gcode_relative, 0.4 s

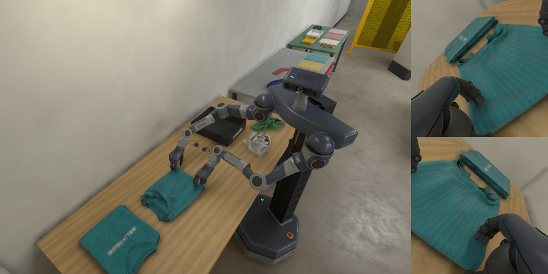R 618 -335 852, 12 8 -99, 84 53 14, 51, tips 15 14 125, 24 80 126, 6 79 126, -10 40 66, -21 39 59. L 532 -148 852, 14 4 -99, -95 -29 -14, 50, tips 15 -14 125, 23 -80 125, 6 -79 126, -10 -40 66, -21 -39 60. Base. Camera 888 695 1987, -32 -70 -64, -91 42 0

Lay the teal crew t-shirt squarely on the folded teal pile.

T1 G91 G1 X1.0 Y0.6 Z-30.8 A0.0 B0.0 C0.0 S51.5
T2 G91 G1 X1.1 Y0.7 Z-30.4 A0.0 B0.0 C0.0 S50.2
